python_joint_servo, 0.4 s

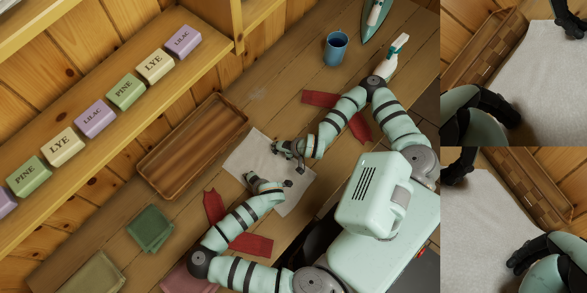R joints 79 54 -70 132 73 -103 117, 455 -81 853, 1 0 -100, 98 18 1, 37, tips 13 15 104, 17 65 106, 4 64 105. L joints 83 52 -74 131 76 -107 126, 451 73 853, 1 0 -100, -99 12 -1, 37, tips 13 -15 104, 17 -64 105, 4 -64 105. Torso joints 169. Base. Camera 183 319 2059, 36 -20 -91, -70 -70 -12
right.servo_j([1.371, 0.939, -1.215, 2.296, 1.279, -1.805, 2.043])
right.gripper.move(0.037)
right.move_thumb(0.013, 0.015, 0.104)
right.move_index(0.017, 0.065, 0.106)
right.move_middle(0.004, 0.064, 0.105)
left.servo_j([1.446, 0.899, -1.288, 2.289, 1.319, -1.867, 2.193])
left.gripper.move(0.037)
left.move_thumb(0.013, -0.015, 0.104)
left.move_index(0.017, -0.064, 0.105)
left.move_middle(0.004, -0.064, 0.105)
torso.move(0.169)
base.move(0.000, 0.000, 0.000)

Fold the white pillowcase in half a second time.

right.servo_j([1.368, 0.938, -1.217, 2.292, 1.275, -1.802, 2.039])
right.gripper.move(0.022)
right.move_thumb(0.013, 0.022, 0.105)
right.move_index(0.018, 0.055, 0.106)
right.move_middle(0.004, 0.056, 0.105)
left.servo_j([1.441, 0.899, -1.291, 2.286, 1.311, -1.864, 2.190])
left.gripper.move(0.014)
left.move_thumb(0.013, -0.021, 0.104)
left.move_index(0.017, -0.056, 0.105)
left.move_middle(0.004, -0.056, 0.105)
